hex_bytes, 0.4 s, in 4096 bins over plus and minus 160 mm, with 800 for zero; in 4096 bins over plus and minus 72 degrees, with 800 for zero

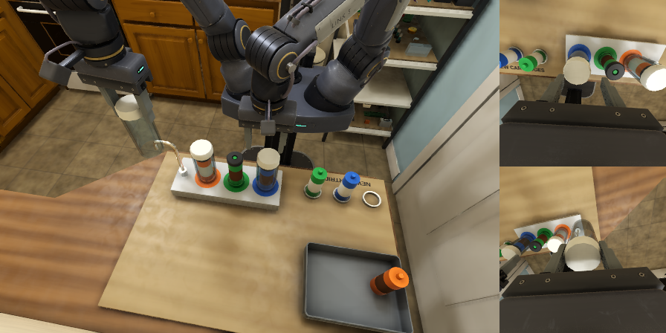R -226 344 377, 0 100 0, -96 0 27, 56. L 39 446 382, 0 100 0, -99 0 15, 64. Base. Camera 660, 1 81 58, 100 -1 0

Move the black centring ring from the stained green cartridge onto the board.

8538E480680180784D94881CB1B80A8008008006B6800800800
